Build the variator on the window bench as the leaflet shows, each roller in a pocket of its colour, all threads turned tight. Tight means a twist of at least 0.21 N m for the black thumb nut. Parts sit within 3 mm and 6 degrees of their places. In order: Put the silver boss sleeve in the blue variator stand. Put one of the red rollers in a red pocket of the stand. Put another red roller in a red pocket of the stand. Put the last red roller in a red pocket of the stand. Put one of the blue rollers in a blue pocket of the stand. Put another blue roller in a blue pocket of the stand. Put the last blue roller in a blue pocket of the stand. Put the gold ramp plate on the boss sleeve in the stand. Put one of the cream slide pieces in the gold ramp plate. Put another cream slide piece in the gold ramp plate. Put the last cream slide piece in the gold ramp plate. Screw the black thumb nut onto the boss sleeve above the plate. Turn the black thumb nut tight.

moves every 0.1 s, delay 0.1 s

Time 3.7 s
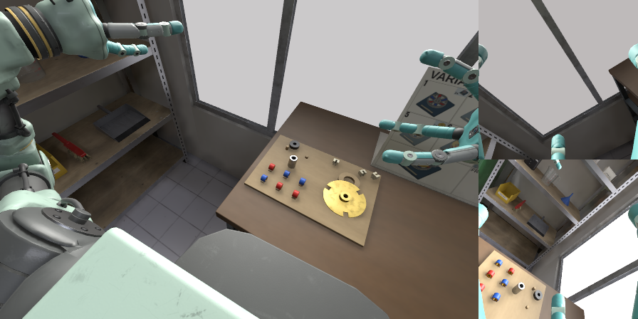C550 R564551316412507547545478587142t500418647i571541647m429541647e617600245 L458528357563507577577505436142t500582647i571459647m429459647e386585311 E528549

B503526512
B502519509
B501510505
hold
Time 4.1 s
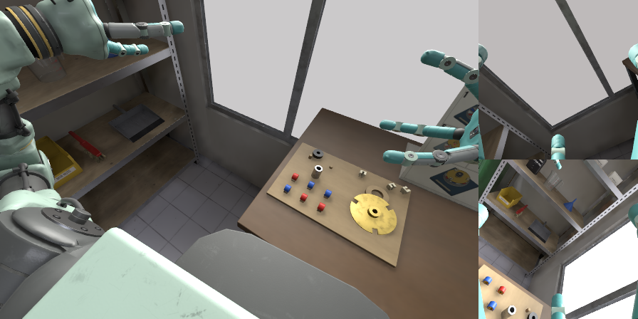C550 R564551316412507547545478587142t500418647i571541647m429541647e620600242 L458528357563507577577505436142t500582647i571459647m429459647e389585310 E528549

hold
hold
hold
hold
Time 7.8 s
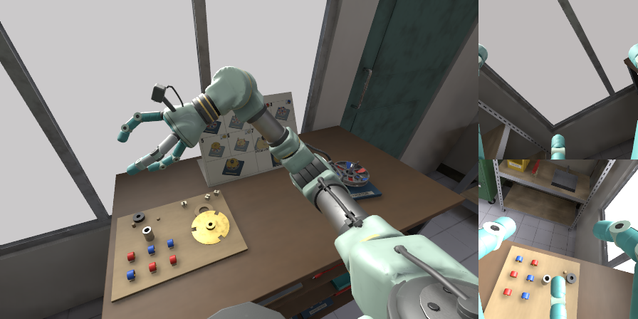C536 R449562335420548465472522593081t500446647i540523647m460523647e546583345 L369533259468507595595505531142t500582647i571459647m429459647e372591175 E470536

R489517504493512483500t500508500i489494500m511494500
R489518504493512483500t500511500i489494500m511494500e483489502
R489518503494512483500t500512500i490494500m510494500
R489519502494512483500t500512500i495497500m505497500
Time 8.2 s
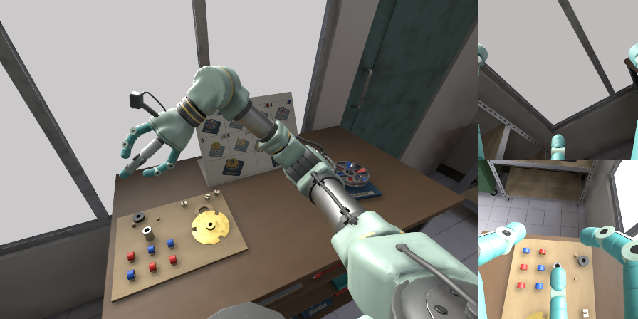C536 R444569337427562471492534594054t500457647i527516647m473516647e541578347 L369533259468507595595505531142t500582647i571459647m429459647e372591175 E470536

R490520502495513484500t500512500i496498500m504498500
R491521502495513484500t500506499i498499499m502499499
R492521502495514484500t500506498i490494496m510494496
R492521501496514484500t500503500i499500500m501500500
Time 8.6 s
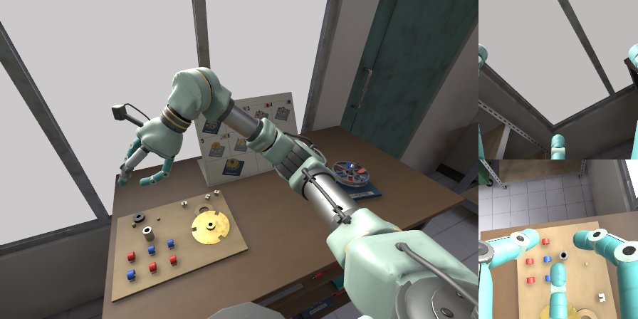C536 R440577338437574477514540591038t500470646i522513646m478513646e536574347 L369534259468507595595505531142t500582647i571459647m429459647e372591175 E470536

R493522501497514484500t500503501
R493523500497514484500t500503501
R494524500497515484500t500504499i496497498m504497498
R494524499497515485500t500501500i501500500m499500500
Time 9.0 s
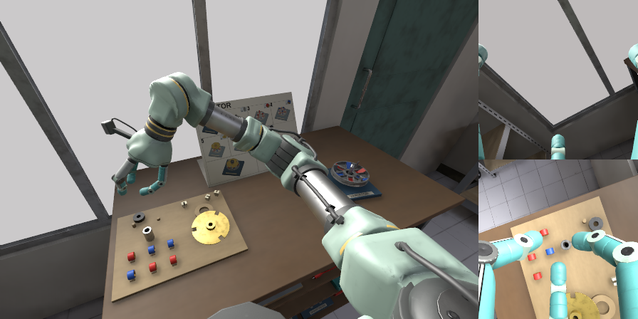C536 R438586338450585484538539584034t500474647i521512647m479512647e529570347 L369534259468507595595505531142t500582647i571459647m429459647e372591175 E470536

R495525499498515485500
R496525499499515485500e478498495
R497526499499515485500e477500494
R497526497500516485500
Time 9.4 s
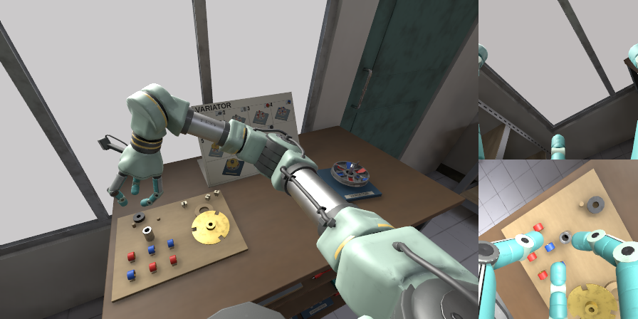C536 R436595338465593490560531574034t500474647i521512646m479512646e522568345 L369533259468507595595505531142t500582647i571459647m429459647e372591175 E470536

R498526498500516485500
R499527497501516486500
R500527497501516486500
R501528496501516486500
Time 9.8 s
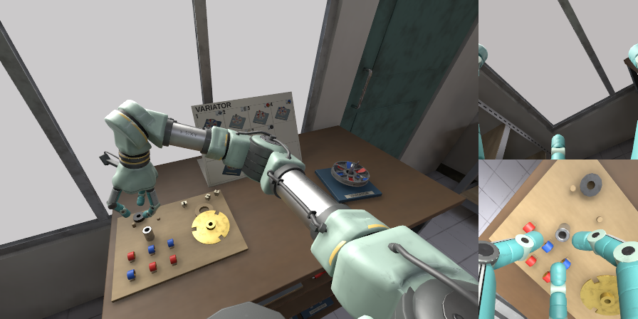C536 R435604338479598494576520562034t500474647i521512646m479512646e515568343 L369533259468507595595505531142t500582647i571459647m429459647e372591175 E470536

R501527497502516486500e479498491
R502524497502514488500e481497492
R502519498502511491500
R502511498501506495500
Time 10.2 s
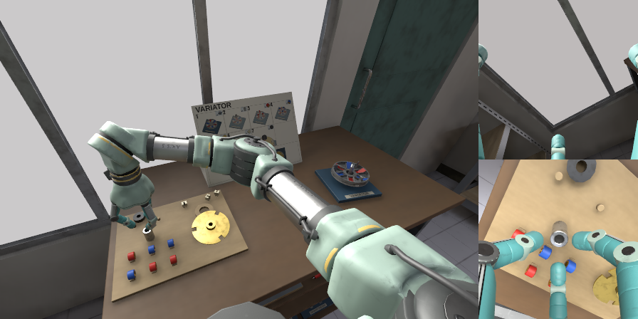C536 R436616337497600499590503544034t500474647i521512646m479512646e508568340 L369533259468507595595505531142t500582647i571459647m429459647e372591175 E470536

hold
hold
hold
hold
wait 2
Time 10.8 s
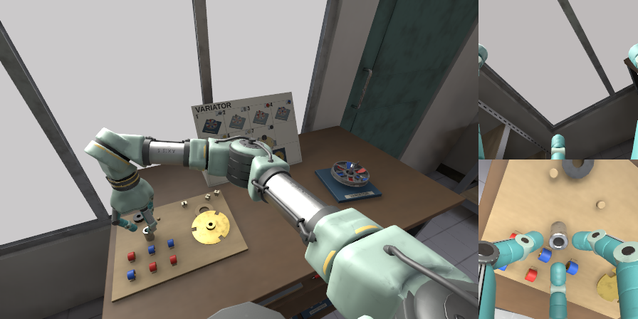C536 R436618337500600500591500541034t500474647i521512646m479512646e506568339 L369533259468507595595505531142t500582647i571459647m429459647e372591175 E470536

R502498499
R503498499
hold
R502498499
hold
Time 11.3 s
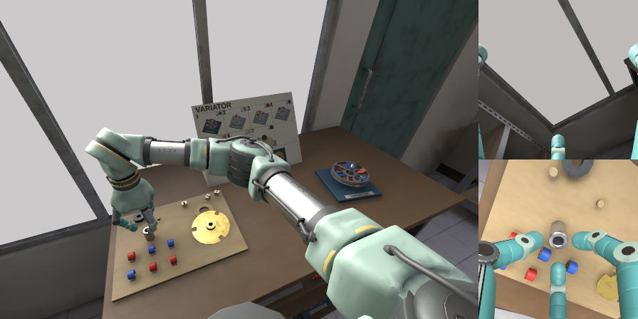C536 R436618337500600500591500541034t500474647i521512646m479512646e506568339 L369533259468507595595505531142t500582647i571459647m429459647e372591175 E470536

hold
R502505499
R503512498500501500500e501502500
R503518498e500507499
R502516499
R502511499
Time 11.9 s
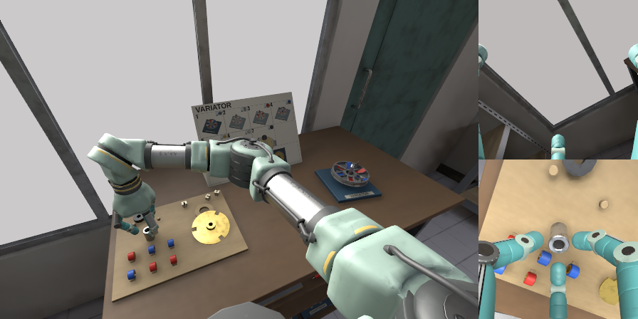C536 R436621336500600500592500540034t500474647i521512646m479512646e507569340 L369533259468507595595505531142t500582647i571459647m429459647e372591175 E470536

hold
hold
hold
Rt500504500i497498500m503498500
Rt500505500i496498500m504498500
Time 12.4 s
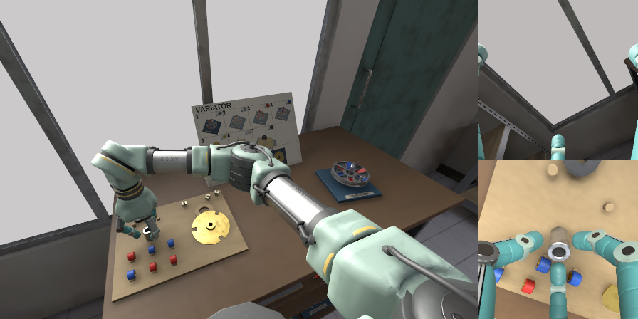C536 R437625336500600500592500540034t500474647i521512646m479512646e507571339 L369533259468507595595505531142t500582647i571459647m429459647e372591175 E470536

Rt500505500i496498500m504498500
Rt500505500i496498500m504498500
Rt500505500i496498500m504498500
Rt500505500i496497500m504498500
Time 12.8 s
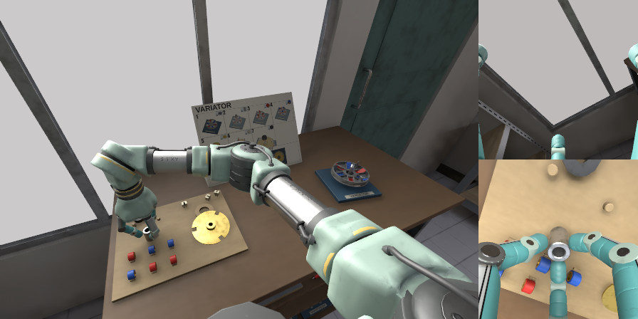C536 R437625336500600500592500540024t500480647i518510647m482510647e507571339 L369534259468507595595505531142t500582647i571459647m429459647e372591175 E470536

Rt500500499i501500500m504497500
Rt500502499i497498499m502499499
Rt500507497i492495496m507496496
R501499500t500510496i488493494m509495494
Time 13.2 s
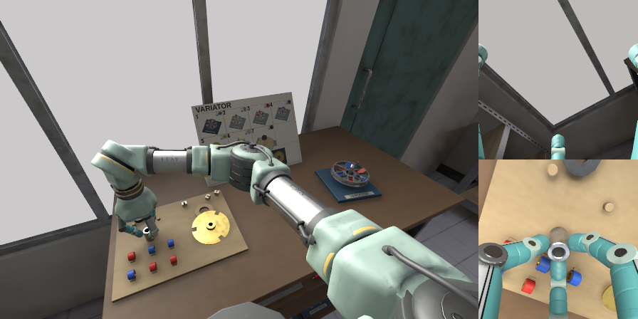C536 R437624336500600500592500540021t500481647i517510647m485509647e507571339 L369533259468507595595505531142t500582647i571459647m429459647e372591175 E470536

R501497500m509495495
R501488500t500508497
R503476500i490494495
R509462502502503501500
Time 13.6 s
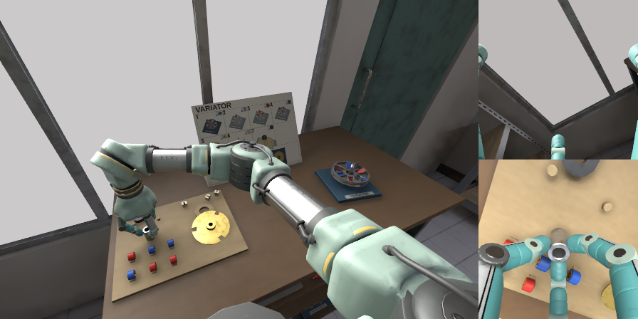C536 R437623336500600500592500540019t500483646i516509647m486508646e507570339 L369534259468507595595505531142t500582647i571459647m429459647e372591175 E470536

R518455504503506502500
R531455509506512504500t500509496i488493494m510494495
R543461513508516506500t500510495i487492493m511493494
R555470517510521509500t500511495i486491493m512493494
